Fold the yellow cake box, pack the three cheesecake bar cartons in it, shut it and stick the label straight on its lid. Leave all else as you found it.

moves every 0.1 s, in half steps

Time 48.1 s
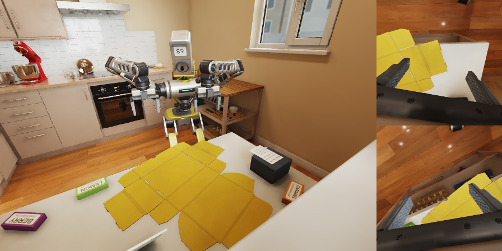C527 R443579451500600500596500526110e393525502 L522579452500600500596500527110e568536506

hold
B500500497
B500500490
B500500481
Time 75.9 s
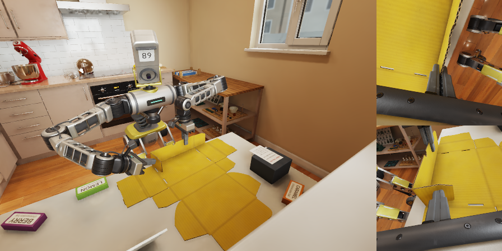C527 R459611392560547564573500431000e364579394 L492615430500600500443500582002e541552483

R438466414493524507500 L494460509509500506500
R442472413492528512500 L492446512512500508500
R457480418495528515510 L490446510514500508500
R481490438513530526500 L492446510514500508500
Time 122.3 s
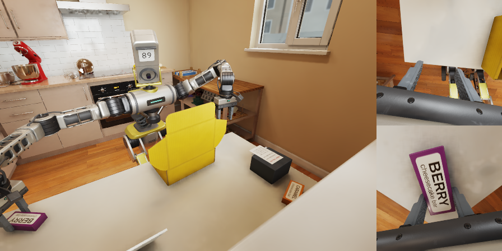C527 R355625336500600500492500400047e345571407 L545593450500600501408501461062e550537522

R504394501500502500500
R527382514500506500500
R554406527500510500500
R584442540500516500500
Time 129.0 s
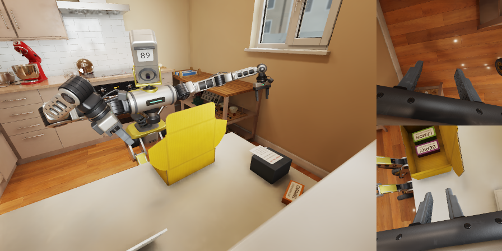C527 R446571369540588524553499415026e372554394 L631597538515598492402514489062e554563555

B506500449
R498500500 L500500498 B507499441
L500500498 B507499434
R498502498 B508499429
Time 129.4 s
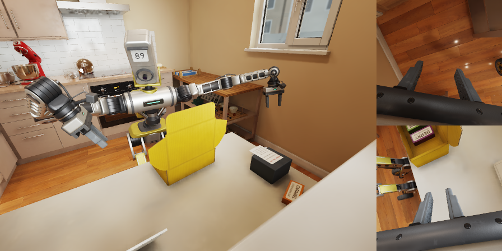C527 R424571366544588517537500407026e355554403 L636597501513599489401514506062e563563531

B509500424
B509500421
L500500498 B509499420
B509499420
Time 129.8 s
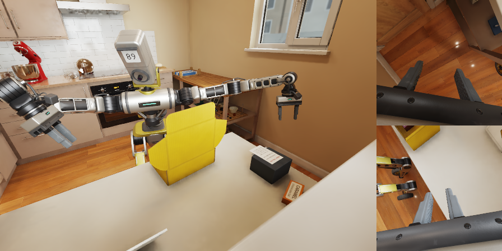C527 R394571369547588507515499401026e336554421 L631597451511599486405514528062e568563497

B509499421
B508500424
B508500429
B507500435
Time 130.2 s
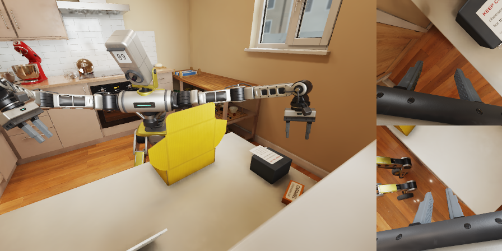C527 R367571379547588496492499400026e321554443 L616597404507599484414514549062e564562463

L502500502 B507499442
B506499450
R502500500 B505500459
L500500502 B503500470
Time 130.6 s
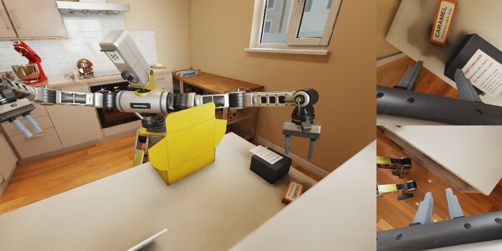C527 R349571388546588489477500403026e315554458 L600597375505599484423514562062e558562442

B502500480
L502500502 B501500491
R502500498 L502500502
hold
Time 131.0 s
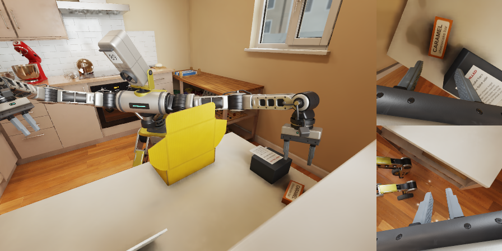C527 R346571391545588487473500404026e314554462 L596597369504599483425514564062e556563437

hold
hold
hold
hold
L497528482
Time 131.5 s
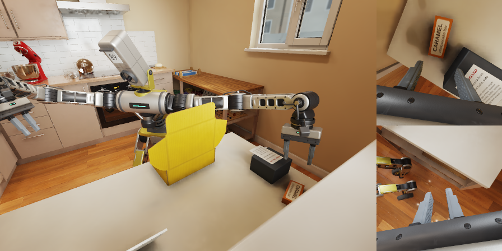C527 R346571390545588487473500404026e314554462 L596597369504598483425514564062e556563437

L494556465500498500500
L496572464
L497570474
L501570484
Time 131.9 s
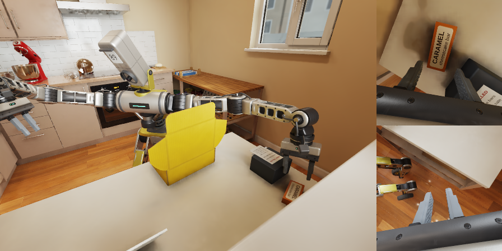C527 R346571390545588487473500404026e314554462 L595611363504599484424514564062e554565433

L504566487
L502556489
L501542494
L501522496
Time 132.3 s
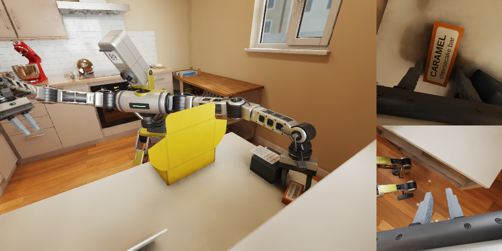C527 R346571390545588487473500404026e314554462 L595623361505599483424514564062e553568430

hold
L500500500
L500500500500500500460
L500500500500500500460
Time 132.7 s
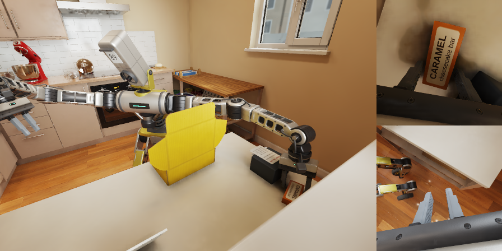C527 R346571390545588487473500404026e314554462 L596624360504598483424514564051e553568430

L500500500500500500460
L500500500500500500490
L500500500500500500490
L500500500500500500490
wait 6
L500500502
hold
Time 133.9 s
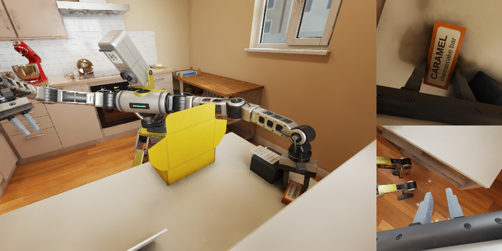C527 R346571390545588487473500404026e314554462 L596624361504598483424514564049e553568430

hold
hold
L499462506
L499424514
L495406519
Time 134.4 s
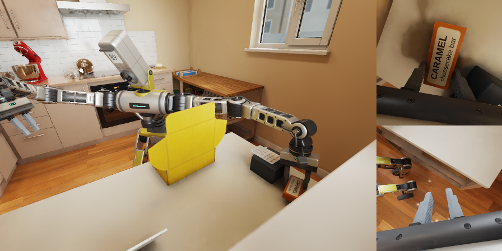C527 R346571390545588487473500404026e314554462 L596616362504598483424515564049e554566432

L494408521
L493410528
L491418532
L496450523
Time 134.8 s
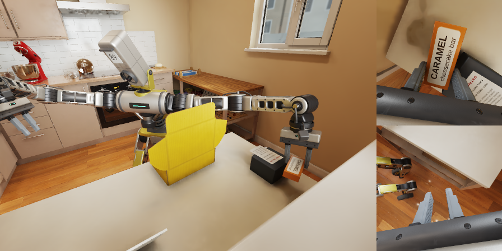C527 R346571390545588487473500404026e314554462 L594599367504598483424515564049e556563437

hold
hold
hold
B500500501
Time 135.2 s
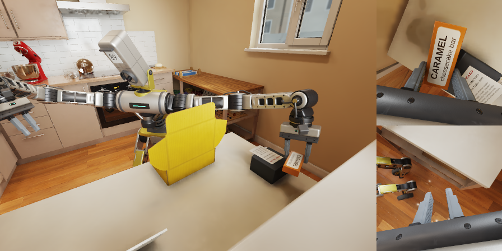C527 R346571390545588487473500404026e314554462 L594595369504598483424514564049e556563437

B499500506
B498500515
B497500527
R502500500 L500500502 B495500538
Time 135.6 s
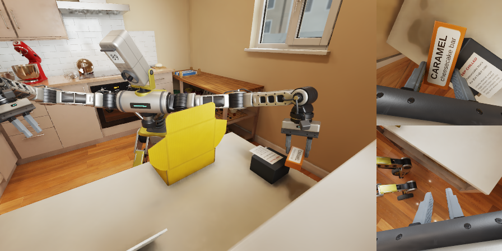C527 R352571386546588490479500402026e315554457 L601595379505598484421514559049e558563443

B494500548
R502500500 L503498504 B493500557
B492499564
R502500500 L500500502500498500500 B491499570
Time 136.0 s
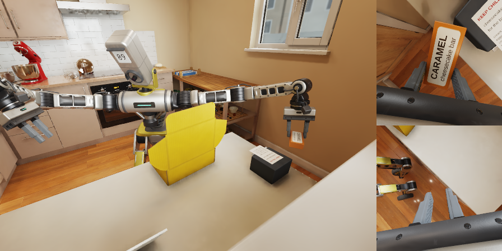C527 R373571376547588498496500400026e323554441 L619595413508598485412514544049e565563466

B490499575
L500500502 B490499579
B490499580
B491500579
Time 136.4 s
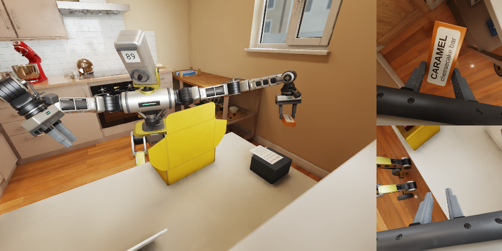C527 R402571369546588509520500402026e338554420 L632595462512598487403514522049e567563501

B491500577
B491499574
B491499569
L500498498 B492499562
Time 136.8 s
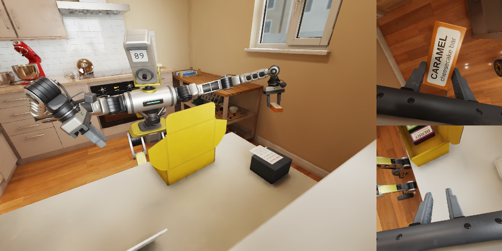C527 R429571368543588519540500409026e356554404 L634595509514598490401514501049e562563534

B493500554
B494500545
L500500498 B496500536
R498500498 B497500525
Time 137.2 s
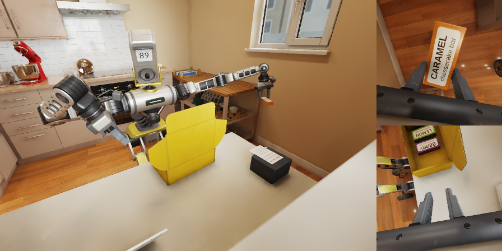C527 R445571370540588524552500414026e370554396 L630595536515598492402514488049e555563553

L499498496 B499500513
R496500499 L499498496
hold
hold
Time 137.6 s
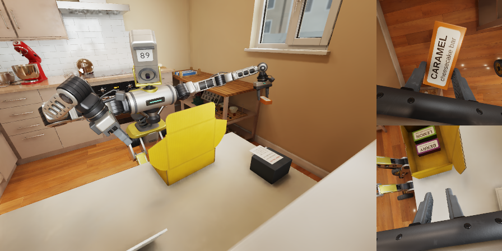C527 R446571370540588525553500415026e372554395 L630595537515598492402514487049e554563556

hold
hold
hold
L480498447500496500500
L459498394498492502500
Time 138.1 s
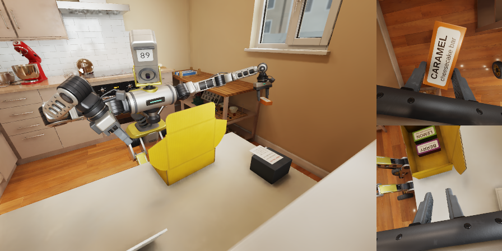C527 R446571370540588524553499415026e372554395 L627595530516598492402514485049e554564557

L449498371498492502500
L449498371498492502500
L449498371498490502500
L447498371498490502500
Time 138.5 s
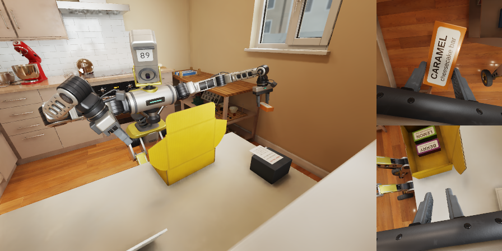C527 R446571370540588525553500415026e372554395 L618595506515599493403513479049e556562553

L440498377496490503500e509472460
L428498383496490503500
L414496393498490502500
L403498401499490504500
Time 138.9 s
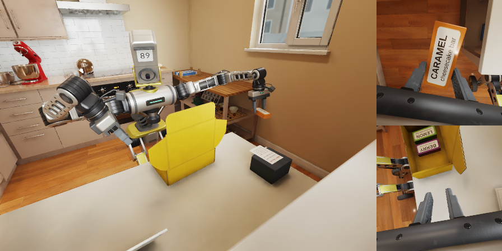C527 R446571370540588525553500415026e372554395 L600595479514599493405511471049e557557544

L400498408497490505500
L399500410496490503500
L394498415498490502500e501472451
L387498423499490504500e498468452
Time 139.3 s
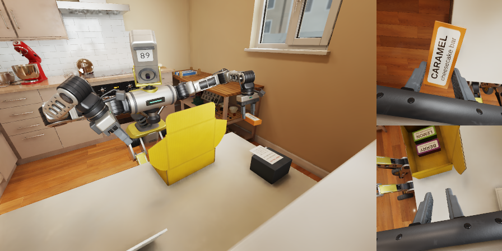C527 R446571370540588525553500415026e372554395 L577595460512599493407509464048e558553535

L379498438498490502500
L372498456498488502500
L370496464499488504500
L368498465499488504500
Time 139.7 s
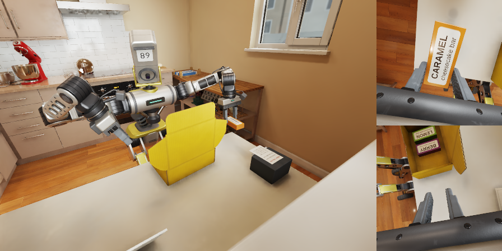C527 R446571370540588525553500415026e372554395 L550594451511599494411507456047e557548526

L371500458498490502500e483464440
L374500451498490502500e475458425
L381500438498492502500e467462408
L387500425498494502500e457470396
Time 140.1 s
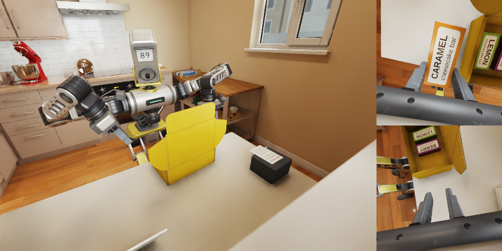C527 R446571370540588524553499415026e372554395 L523595439510599494414506450047e552540510

L390502418498496502500e446476392
L392502416498496502500e436482393
L392502416498496502500e429488397
L391500414496496503500e420494403
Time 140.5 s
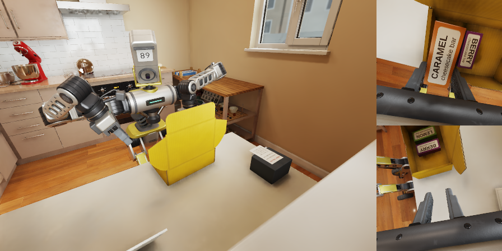C527 R446571370540588524553500415026e372554395 L500595422509599494415504447047e538536487

L391502414496494503500
L396504415
L403520422498496500500
L417544433498496500500
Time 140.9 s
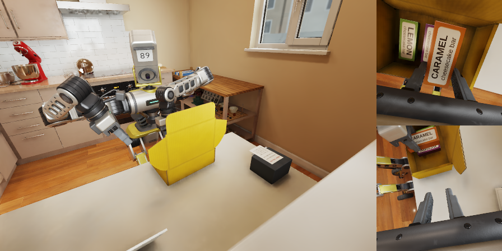C527 R446571370540588524553500415026e372554395 L480597407508599494417503445047e518538468

L450582456
L480608479
L499590494
L502556498
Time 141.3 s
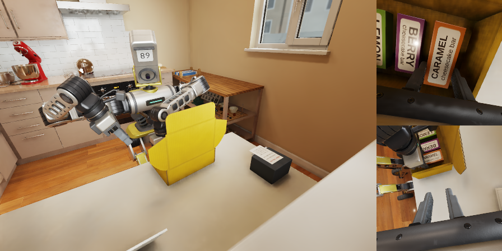C527 R446571370540588525553500415026e372554395 L473617401508599493417503444047e512548461

L502536500
L502532500
L502520500
hold
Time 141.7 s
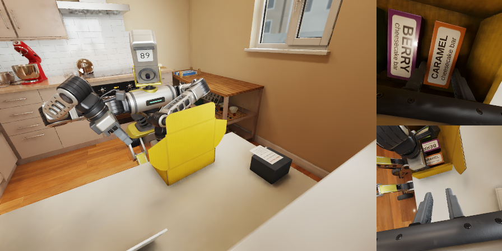C527 R446571370540588524553499415026e372554395 L473623401508599493417503444047e513551460

hold
L502506500
L502510500500500500510
hold
hold
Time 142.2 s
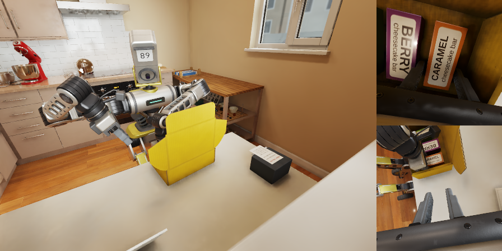C527 R446571370540588525553500415026e372554395 L473624401508599493417503444057e513552459

hold
L498492500
L500454498
L500412498
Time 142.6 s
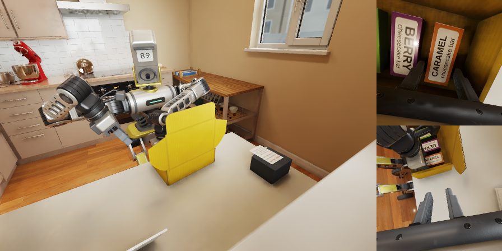C527 R446571370540588525553500415026e372554395 L473618401508599493417503444057e513550460

L500390500
L507394505498504500494
L542416517492528501500
L579442531486554502489
